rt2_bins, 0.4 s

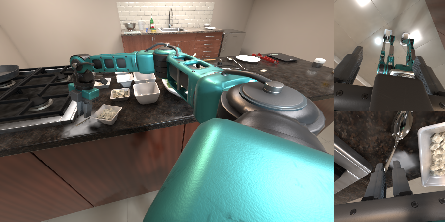R 595 -250 44, 17 27 -95, -95 -21 -23, 17. L 370 170 288, 0 0 -100, 0 -100 0, 94. Camera 84 -73 396, 40 -66 -63, -85 -52 0

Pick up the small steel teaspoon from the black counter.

0 127 125 154 45 121 119 147 128 128 128 128 128 128 0
